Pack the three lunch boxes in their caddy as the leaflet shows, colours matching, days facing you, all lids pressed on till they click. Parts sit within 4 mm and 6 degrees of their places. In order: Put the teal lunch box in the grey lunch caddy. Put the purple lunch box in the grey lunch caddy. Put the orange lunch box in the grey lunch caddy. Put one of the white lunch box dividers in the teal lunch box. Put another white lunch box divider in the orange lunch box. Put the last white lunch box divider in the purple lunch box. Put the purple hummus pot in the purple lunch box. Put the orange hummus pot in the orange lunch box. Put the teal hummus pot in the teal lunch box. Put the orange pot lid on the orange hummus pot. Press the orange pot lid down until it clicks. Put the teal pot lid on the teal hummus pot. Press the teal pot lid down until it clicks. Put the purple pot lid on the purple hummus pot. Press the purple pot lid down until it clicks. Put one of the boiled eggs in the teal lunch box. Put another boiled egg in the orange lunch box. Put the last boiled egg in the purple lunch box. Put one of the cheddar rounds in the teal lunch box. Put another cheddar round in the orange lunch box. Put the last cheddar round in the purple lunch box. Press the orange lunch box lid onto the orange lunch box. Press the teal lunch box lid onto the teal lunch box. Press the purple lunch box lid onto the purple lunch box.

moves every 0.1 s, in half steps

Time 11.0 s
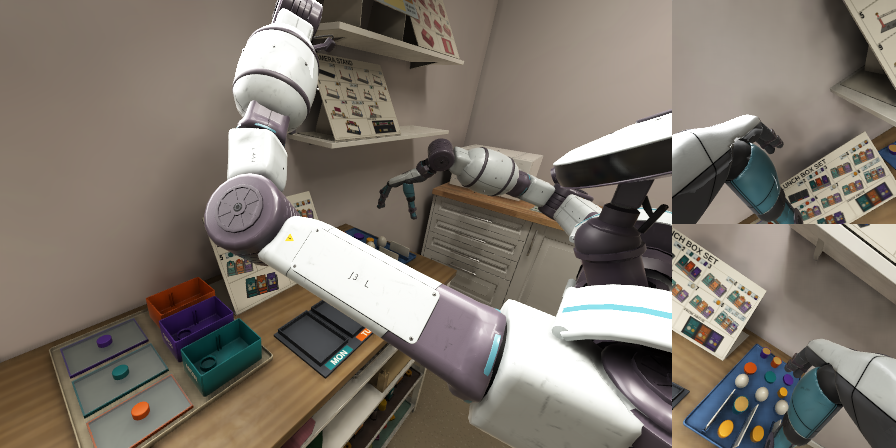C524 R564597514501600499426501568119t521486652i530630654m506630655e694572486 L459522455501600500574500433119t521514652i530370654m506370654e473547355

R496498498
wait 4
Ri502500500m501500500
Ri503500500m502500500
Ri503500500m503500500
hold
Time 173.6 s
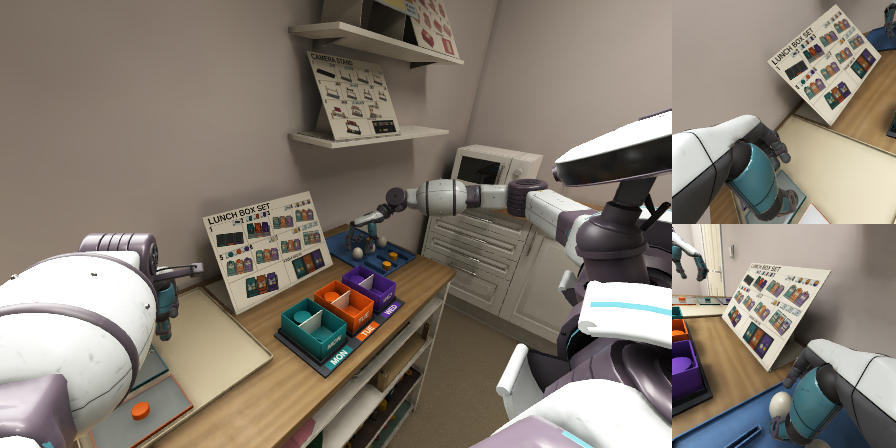C524 R532642514488592464401492511031t521522654i521594655m509554593e666571493 L417617374500600500542500409043t522474653i534410655m509410654e469555245

Rt501508500i501495500
Rt500511500i501491500
Rt500506499i501490500
Rt500501499i500499500
Rt500503499i500500499m500500498
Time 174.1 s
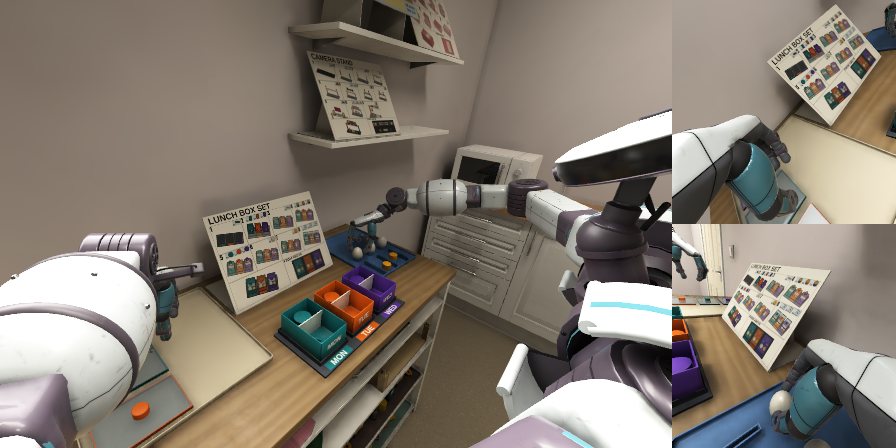C524 R532642515488592464401492511018t522531653i523585655m509554593e666571493 L417617374500600500542500409043t522474653i534410655m509410654e469555245

Rt500505499i500498499m500499496
Rt500506499i500496499
Rm500500496
Rm500500496
Rm500500496
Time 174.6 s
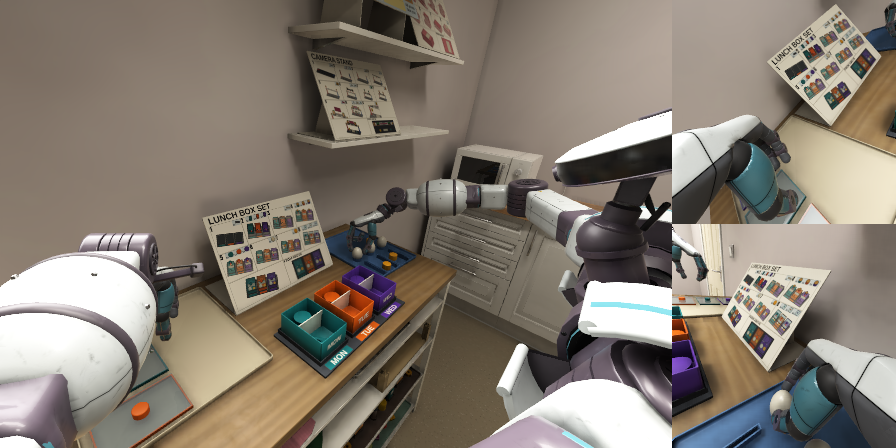C524 R532642515488592464401492511016t522532653i523585654m509554587e666571493 L417617374500600500542500409043t522474653i534410655m509410654e469555245

Rt500504500m500500498
Rt500501500i500499500m500500501
Rt500499500i500501500m500500503
Rm500500502
Rt500499500i500501500
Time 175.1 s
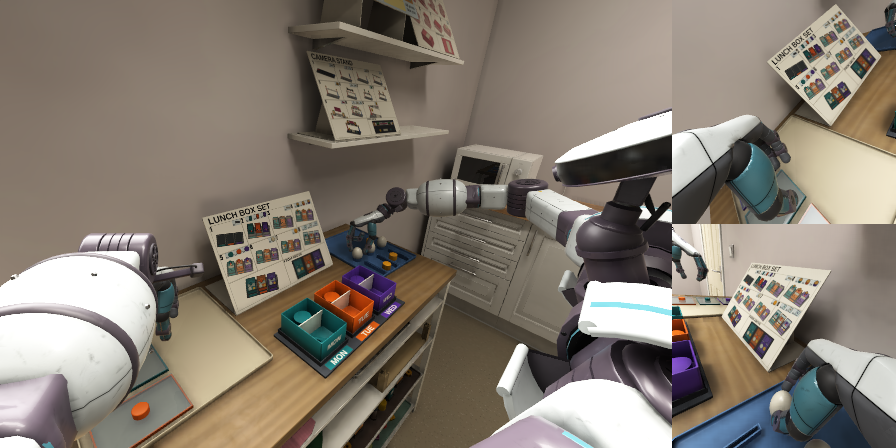C524 R532642515488592464401492511018t522531653i523586654m509554587e666571493 L417617374500600500542500409043t522474653i534410655m509410654e469555245

Ri500502500
R500502500i500501500
hold
R500504500i500501501m500501506
Ri500497501
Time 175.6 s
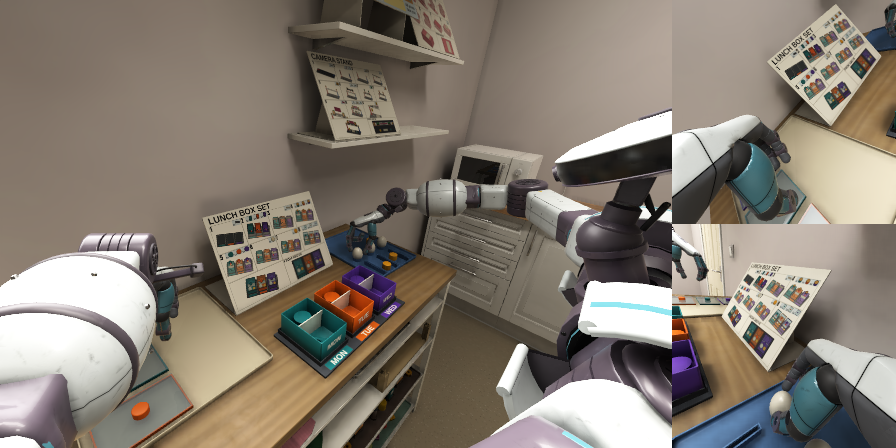C524 R532643514488592464401492511020t522530653i523587654m509554589e666571493 L417617374500600500542500409043t522474653i534410655m509410654e469555245

hold
Ri501494500
Rt500502500i500497500
Rt500506499i500495499m500500498
Rt500507499i500494498m500499496
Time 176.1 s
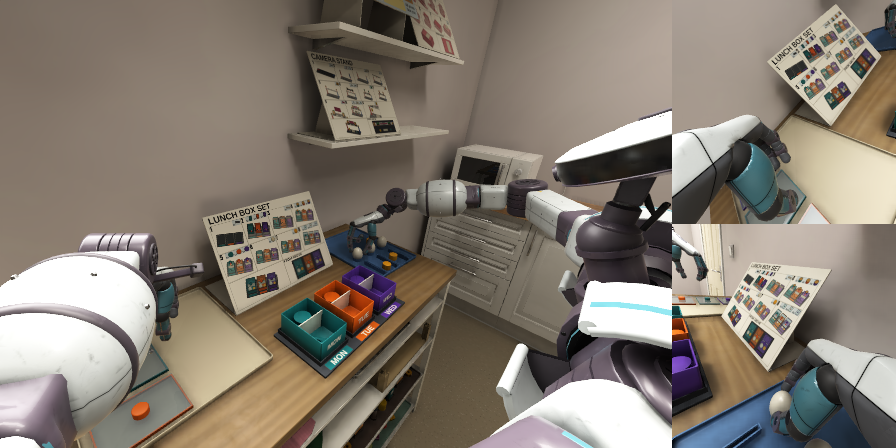C524 R532643514488592464401492511019t522530653i523584655m509555593e666572493 L417617374500600500542500409043t522474653i534410655m509410654e469555245

Rt500508498i501493498
Rt500508499m500500496
Rm500500496
Rm500500496
Rt500506499i500495499
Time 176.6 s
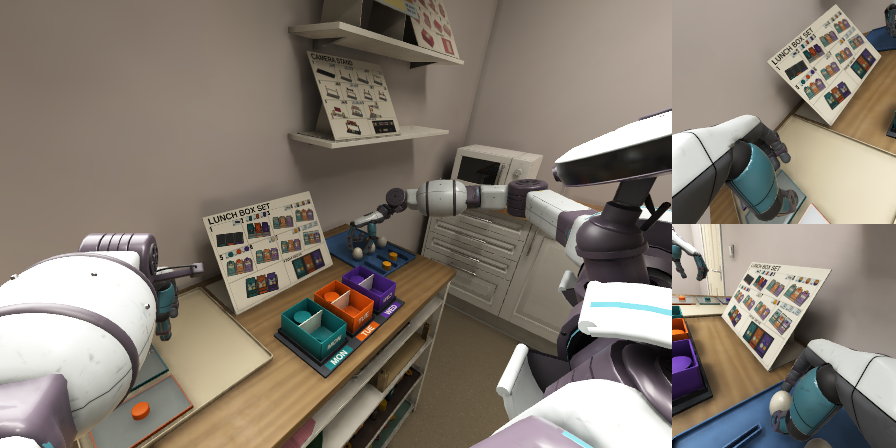C524 R532643514488592464401492511018t521531653i523583655m509554586e666572493 L417617374500600500542500409043t522474653i534410655m509410654e469555245

Rt500502500i500498500m500500501
Rt500499500i500501500m500500503
hold
Rt500499500i500501500
Rt500499500i500501500
Rt500497500i499503500
Rt500495500i499505500m500500501
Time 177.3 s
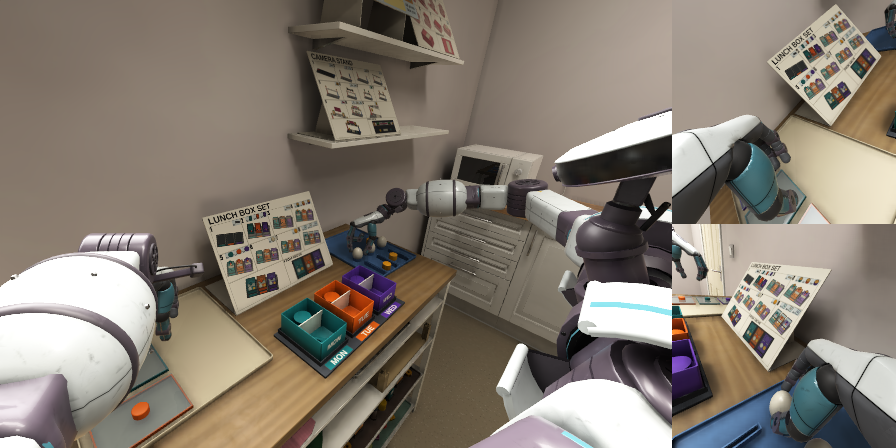C524 R532643515488592464401492511021t521528654i523585655m509554588e666572493 L417617374500600500542500409043t522474653i534410655m509410654e469555245

Rm500500503
Rt500499500
Rm499500503
hold
hold
R502502502495496506500
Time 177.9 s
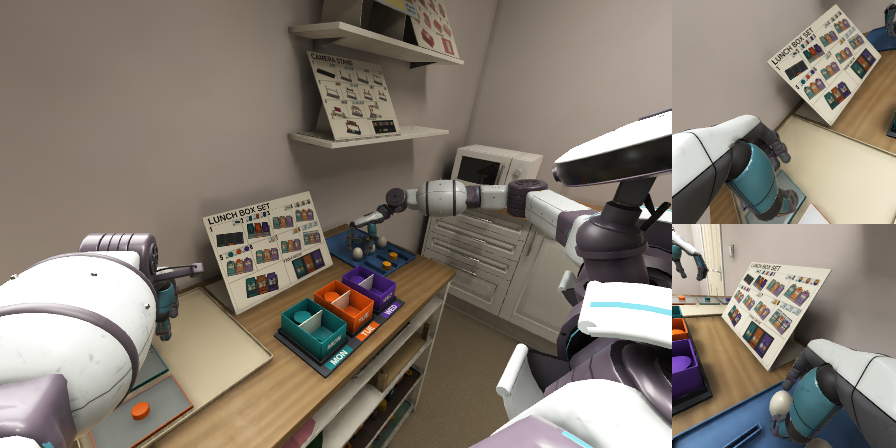C524 R532643514488592464401492511026t521525654i522590655m508554592e666572493 L417617374500600500542500409043t522474653i534410655m509410654e469555245

R502504502493494511500
R502506502493496509500e502512498
R502502500498498504500
hold
hold
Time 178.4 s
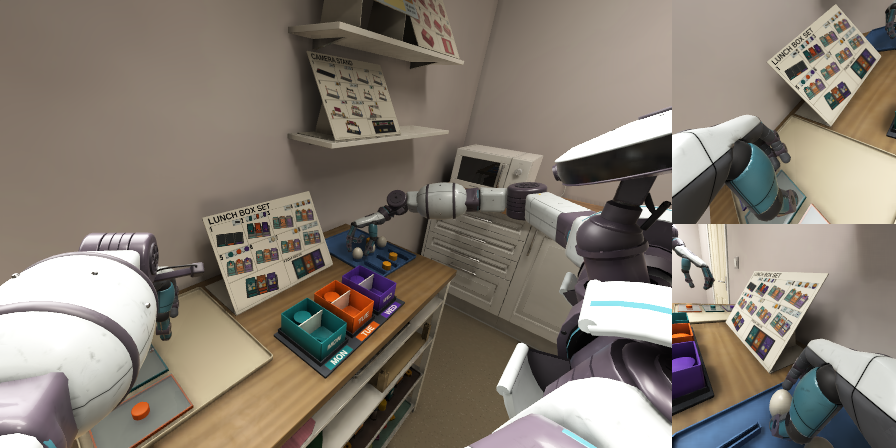C524 R532643515484590460401486509026t521525654i522590655m508554592e667574493 L417617374500600500542500409043t522474653i534410655m509410654e469555245

R498500500t500503500i500497500m500500501
Rt500507500i501494500
Ri501494500
Rt500500499i501494500
Rt500502499i500498499
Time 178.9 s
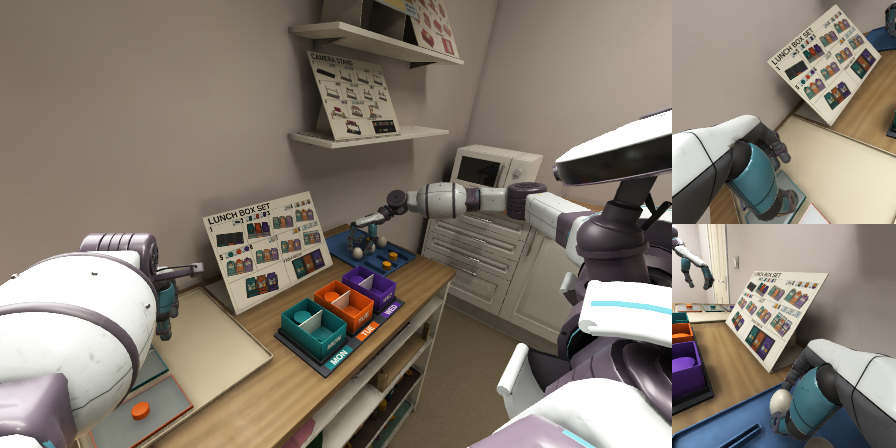C524 R532643515484590460401486509020t522529654i523585655m508554593e667574493 L417617374500600500542500409043t522474653i534410655m509410654e469555245

Rt500506499i500495499m500500499
Rt501511498i501493498m500500496
Rt501511498i501492498
Rm500500496
R500500500m500500496
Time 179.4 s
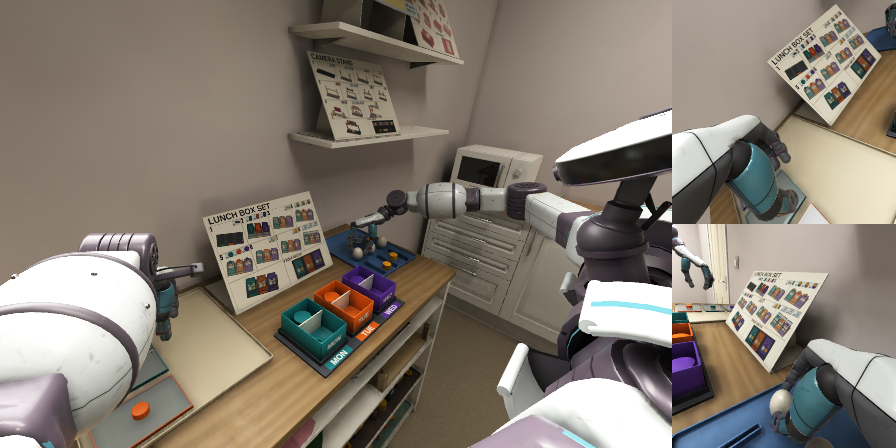C524 R532643515484590460401487509019t522529653i523583654m508554589e666574493 L417617374500600500542500409043t522474653i534410655m509410654e469555245

Rm500500496
Rm500500496
hold
R500496500m500500496
R500476500
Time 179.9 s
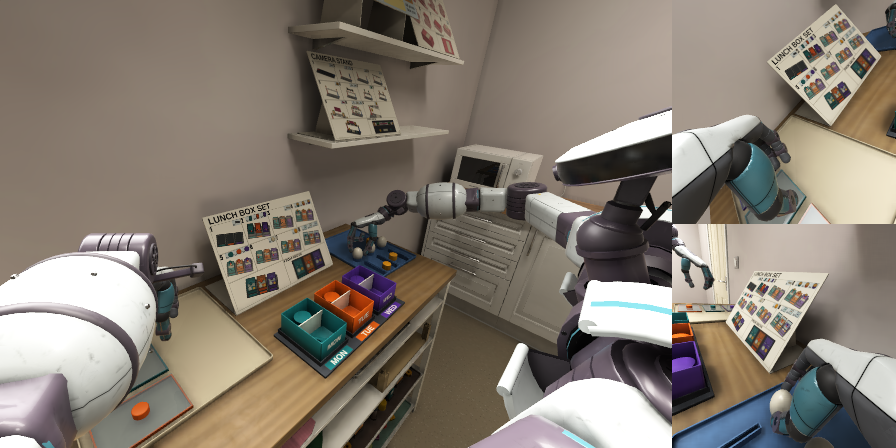C524 R532643515484590460401487509018t522530653i523583654m508554583e667574493 L417617374500600500542500409043t522474653i534410655m509410654e469555245

R498454498i501493499m500501497
R495448487
R493454473t500507499m500501498
R483464448498498502500e508480499
R475474427t500504499i501496499e508480499
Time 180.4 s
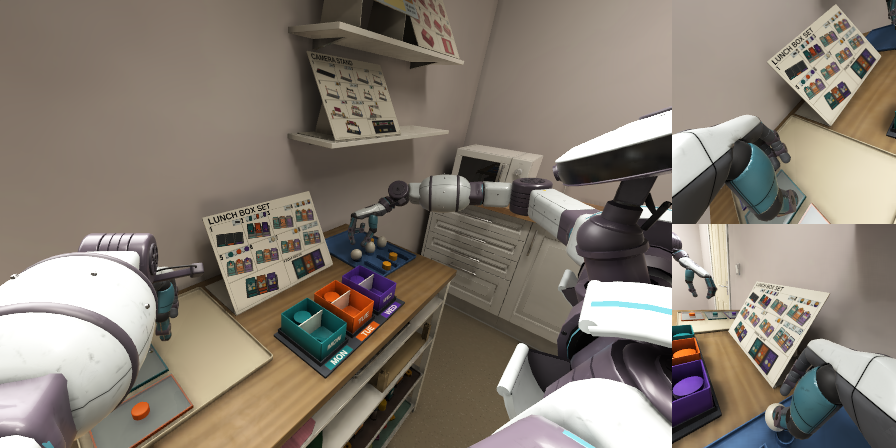C524 R531632511484590460401486509008t522537652i524577654m508555579e669569493 L417617374500600500542500409043t522474653i534410655m509410654e469555245

R470478404498500502500t500503500e502480500
R473480413t499497502i499503502m500499514
R487486452t499496501i499505501
Rt499497501i499504501
Ri500501500
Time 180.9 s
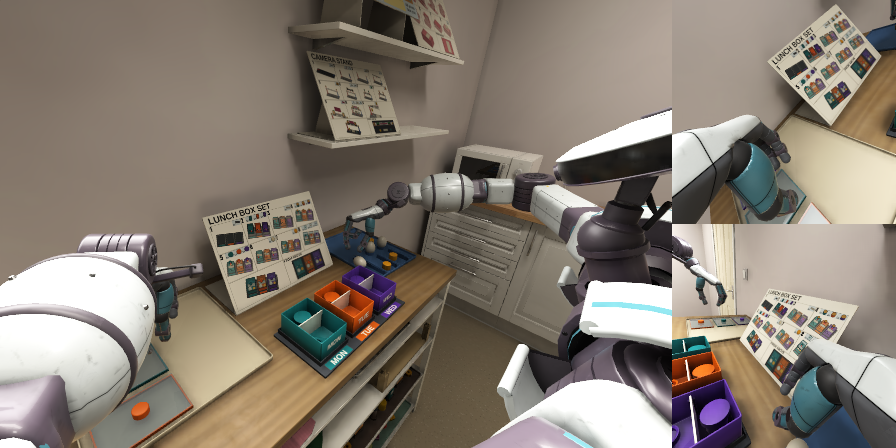C524 R526628492483590459401485509010t521536653i523580654m509554592e669566493 L417618374500600500542500409043t522474653i534410655m509410654e469555245

hold
hold
Rt500501500
R500496500t500497500i499503500
R502484500504496500500t500494500i499506500
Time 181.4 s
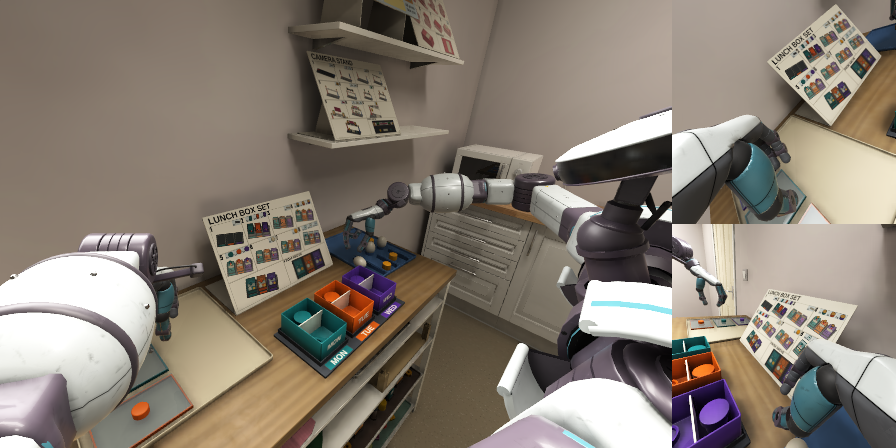C524 R526628493483589459401485509010t521536653i524580655m509554592e669566493 L417617374500600500542500409043t522474653i534410655m509410654e469555245

R502476500510492501500t500490500i498509500
R504484500522484500500t500489500i498510500
R508494501532476501500t500491500i499508500
R510500501540470502500
R512502503544466503500i500502500e500488500
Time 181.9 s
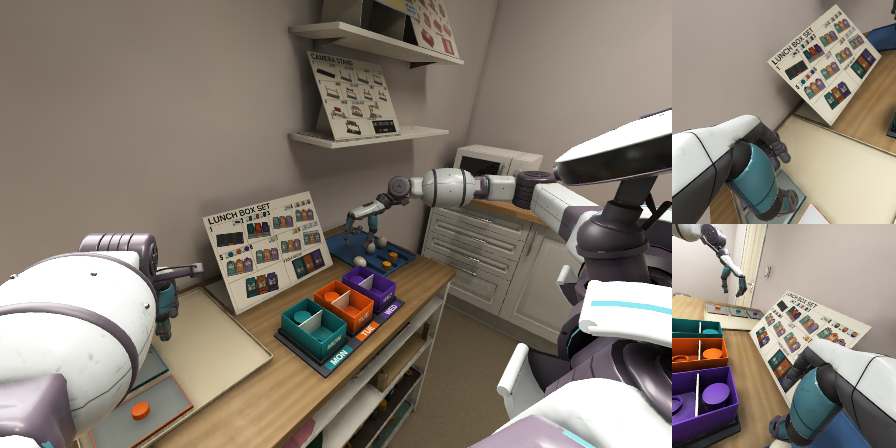C524 R528625494487597478402484488031t521522653i522593655m509554593e670564493 L417617374500600500542500409043t522474653i534410655m509410654e469555245

R514504501546464505500e506490499
R514506501543464509500e512494497
R516510502543466513500
R516512502543466517500
R516514502540466520500
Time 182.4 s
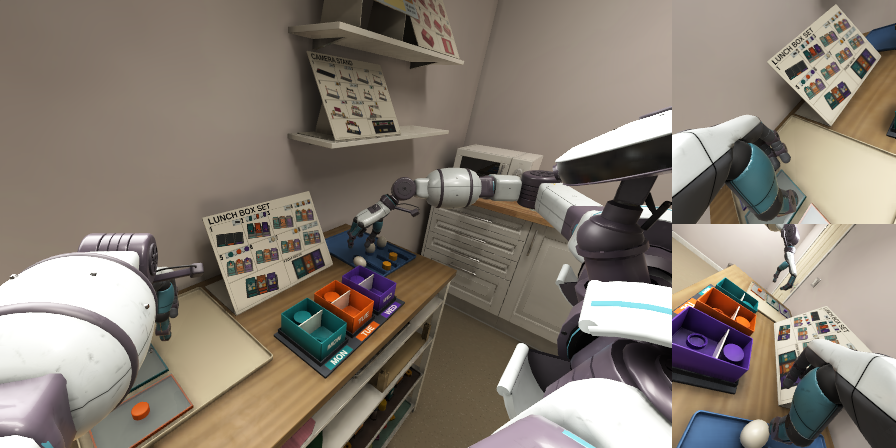C524 R531627496478597513414487451032t521522653i522594655m509554593e674564492 L417617374500600500542500409043t522474653i534410655m509410654e469555245

R516514504537466526500
R515518506537466530500
R517520506537466532500e546530485
R517522506535466532500e542532484
R515520508535466532500e540536484
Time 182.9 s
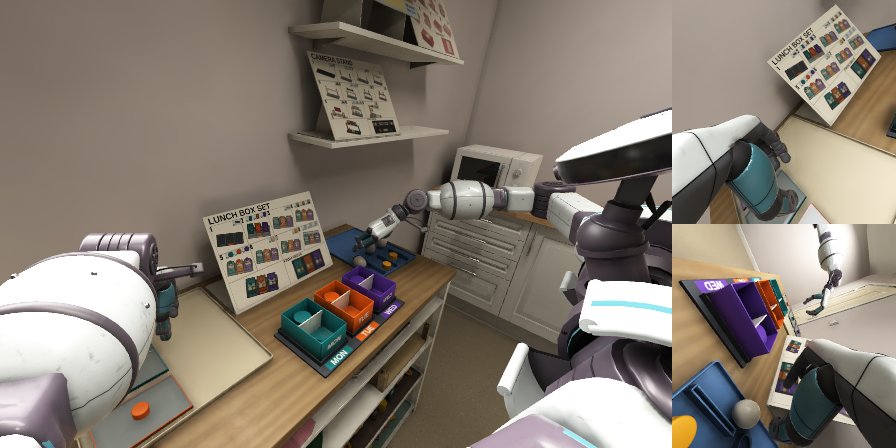C524 R534631498446578531438488423032t521522653i522594655m509554593e686572488 L417617374500600500542500409043t522474653i534410655m509410654e469555245

R515524508535466530500
R515522508533466530500
R511518507530470525500
R509520507524478521500
R506526505515486514500
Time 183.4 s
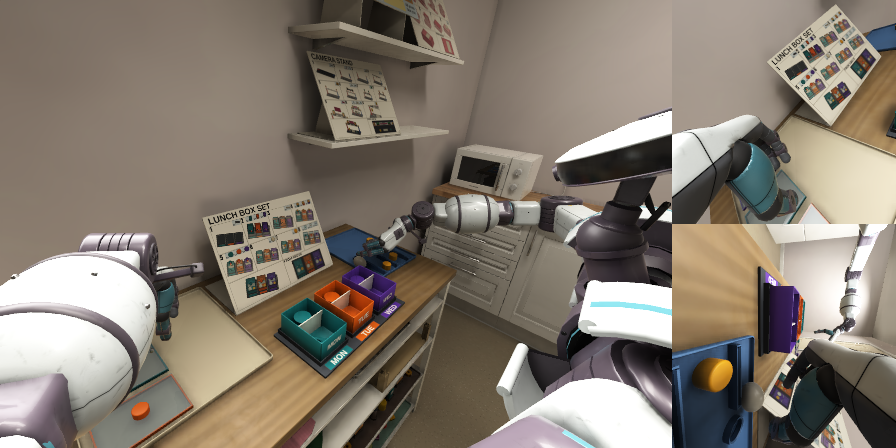C524 R536635500421553530464499407032t521522653i522594655m509554593e693582485 L417617374500600500542500409043t522474653i534410655m509410654e469555245

R502528502507492507500
R500518500
hold
hold
R496512500500510500500
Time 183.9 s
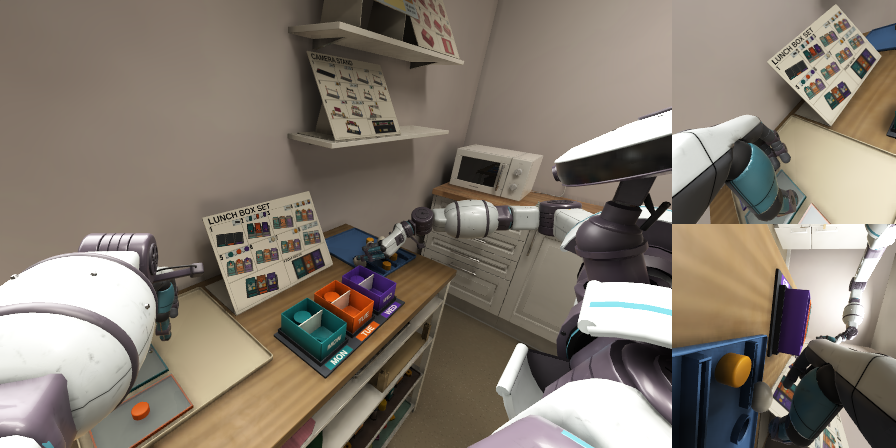C524 R536639500418549529467501406032t521522653i522594655m509554593e693584484 L417617374500600500542500409043t522474653i534410655m509410654e469555245

R492526499500518500500e500496500
R492534499500518500500
R496534500500512500500
R500536498
R500526500
